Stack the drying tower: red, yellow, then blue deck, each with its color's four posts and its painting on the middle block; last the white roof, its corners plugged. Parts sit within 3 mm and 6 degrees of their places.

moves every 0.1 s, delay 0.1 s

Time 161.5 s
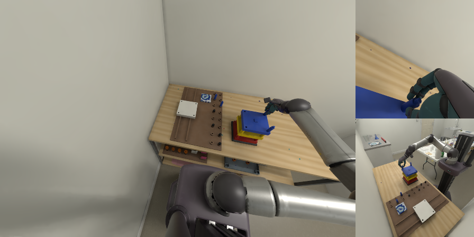C557 R641650360505600508546490588011t514532624i524558625m506559626r490543556l478541551e628595241

Rt500495500i500505500m500505500
Rt500491500i500510500m500511499r500500503l500500503
Rt500495500m500508500r500499504l500499503
R499499500m500504500r500498507l501498506
Rl500499504
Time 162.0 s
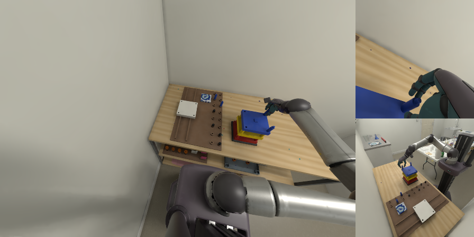C557 R641650360505600508546490588030t514524624i524568625m506569626r490542559l478541554e628594241

Rr499501503l500500503
R499498499t501500500r500500502l500500502
R499495499r500500502
R499491499
R498484499r500499501l500500501
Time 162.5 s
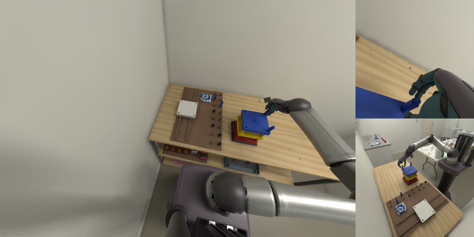C557 R641649360505600509546490588030t515524624i524569625m506569626r490541565l478540558e628594241

R497477501r500499501
R487473511500499500500
R476476523500497500500l501499501
R465491534500495500500
R460508540500495500500e503504541
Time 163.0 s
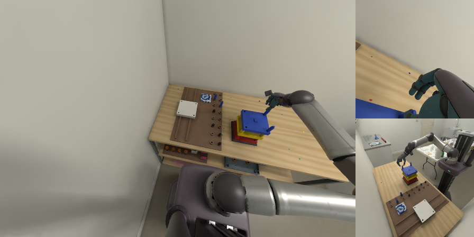C557 R636640364505600509544490589030t515524624i524569625m506569626r490540566l479539560e627590244

R458523542500495500500e503510544
R458532541501495500500e502515546
R459536540501495500500e500516546
R459536539501495500500e498518547
R459536539500495500500e496520547
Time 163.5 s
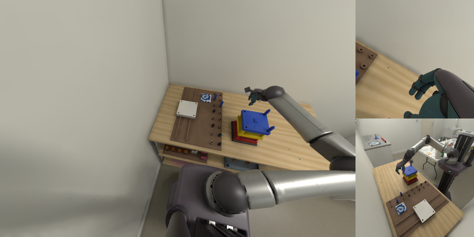C557 R619651382504600509538490592030t515524624i524569625m506569626r490540566l479539560e628593262

R459536540500494500500
R459537539500494500500
R460536539501495500500
R461535538501495500500e486525545
R463533536501496500500e484527544
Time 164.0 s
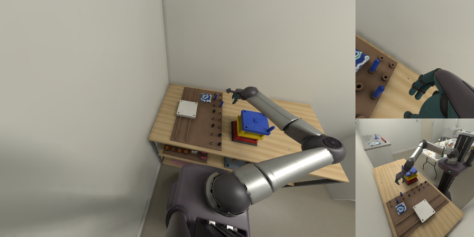C557 R603667399503600509530490595030t515524624i524569625m506569626r490540566l479539560e625601282

R470528530501496500500
R477522522
R486513512501498500500
hold
hold
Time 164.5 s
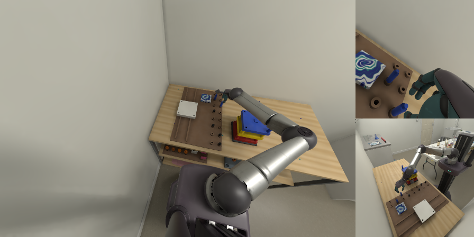C557 R592678409502599510526490596030t515524624i524569625m506569626r490540566l479539560e619610296

hold
hold
hold
R501499499
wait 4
R499510499
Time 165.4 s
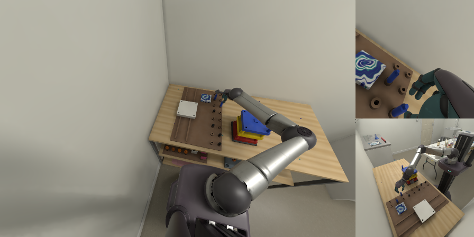C557 R592678410502599510526489596030t515524624i524569625m506569626r490540566l479539560e619610296

R498520499t500505500i500496500m500494500e499513502
R498529499e498520505
R498529499t500505500i500496500m500494500e498521505
R499520499t500505500i500496500m500494500
Ri500496500m500494500
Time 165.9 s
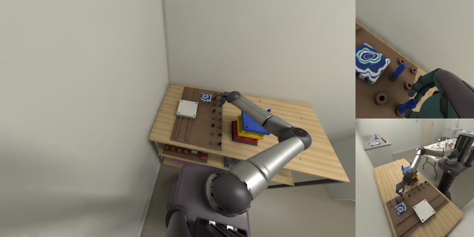C557 R592686410502599510526490596019t515530624i524565625m506562626r490540566l479539560e619614297

Rt500504500i500496500m500494499
Rt499500500i500496500m500499499
Ri500496500
Ri500495500
Ri500495500
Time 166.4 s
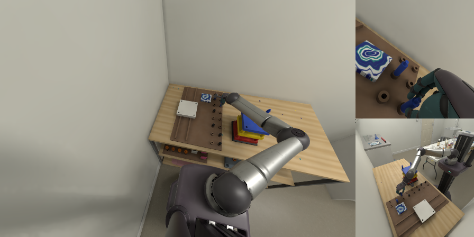C557 R592687410502599510526489596013t515531625i524559625m506560625r490540566l479539560e619616297

Rt501505499i500499500m500498500
Rt501510498i499499499m500496499r500500498l500501498
Rt502514496i499497498m500495498r500500497l500500497
R500493499t501512496i499495497m500494497r500500497l501500497
R500483499t501510497i499494498r500500497l501500497
